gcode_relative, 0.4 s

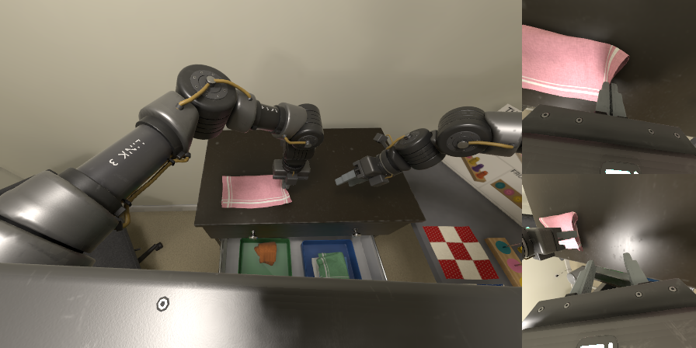R 451 -250 512, 7 49 -87, 23 -85 -46, 51. L 478 -71 432, -1 6 -100, 4 -100 -6, 2. Base. Camera 120 3 1051, 54 2 -84, 4 -100 0

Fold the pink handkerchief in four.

T2 G91 G1 X-0.2 Y2.8 Z3.7 A-0.5 B0.0 C0.2 S1.4
